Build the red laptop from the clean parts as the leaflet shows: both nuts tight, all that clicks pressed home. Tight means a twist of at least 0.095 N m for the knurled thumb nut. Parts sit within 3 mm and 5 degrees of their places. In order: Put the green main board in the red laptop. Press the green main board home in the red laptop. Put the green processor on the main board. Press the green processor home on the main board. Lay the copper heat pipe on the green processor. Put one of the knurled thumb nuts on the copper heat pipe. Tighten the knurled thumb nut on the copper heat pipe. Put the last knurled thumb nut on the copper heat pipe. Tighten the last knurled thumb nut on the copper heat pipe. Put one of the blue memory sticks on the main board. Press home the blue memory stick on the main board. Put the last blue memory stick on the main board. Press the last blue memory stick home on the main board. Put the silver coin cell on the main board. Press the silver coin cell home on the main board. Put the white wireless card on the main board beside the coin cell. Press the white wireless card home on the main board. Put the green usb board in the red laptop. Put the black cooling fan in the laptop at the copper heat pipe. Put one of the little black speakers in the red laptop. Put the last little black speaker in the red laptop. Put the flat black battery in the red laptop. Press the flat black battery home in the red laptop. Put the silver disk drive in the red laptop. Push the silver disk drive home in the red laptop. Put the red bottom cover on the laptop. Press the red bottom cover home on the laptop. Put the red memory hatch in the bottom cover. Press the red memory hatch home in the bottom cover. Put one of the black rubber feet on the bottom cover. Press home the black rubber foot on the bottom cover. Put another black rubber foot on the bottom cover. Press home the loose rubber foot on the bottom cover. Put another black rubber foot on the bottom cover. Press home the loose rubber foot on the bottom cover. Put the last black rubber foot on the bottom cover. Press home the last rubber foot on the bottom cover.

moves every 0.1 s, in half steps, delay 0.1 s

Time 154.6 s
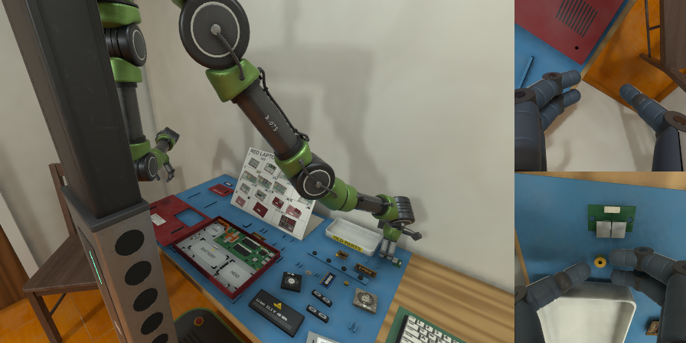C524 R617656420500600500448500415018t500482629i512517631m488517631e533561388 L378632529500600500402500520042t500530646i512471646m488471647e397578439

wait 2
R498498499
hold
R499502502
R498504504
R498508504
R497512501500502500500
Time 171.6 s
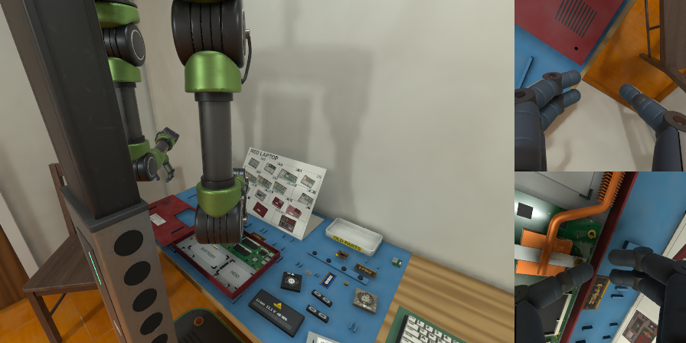C524 R483650450521592532549462579014t500485629i512516631m488516631e480577361 L378632529500600500402500520042t500530646i512471646m488471647e397578439

R512514481501660503500t500488507
R509512478502660501500
R504512478502660501500
R501512476500658500500t500486508
R494512477500658500500
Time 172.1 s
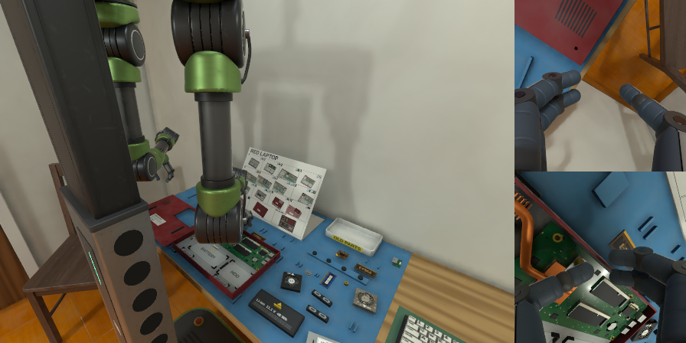C524 R485650446538593496592462491014t500485629i512516631m488516631e480577361 L378632529500600500402500520042t500530646i512471646m488471647e397578439

R489512477500658500500t500485508
R486514480500660500500
R484510483500652500500t500484508
R486490488501610498500t500483508
R492472494501554498500
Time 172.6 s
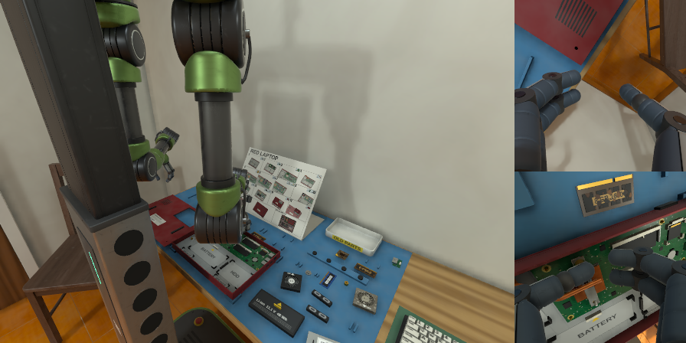C524 R483650442517593467545462419014t500485629i512516631m488516631e480577361 L378632529500600500402500520042t500530646i512471646m488471647e397578439

R500470500501476498500t500483506
R508478506500412500500t500488503
R511490510500370500500t500496500
R511496514500350500500t500510496
R509498518500344500500t500513494
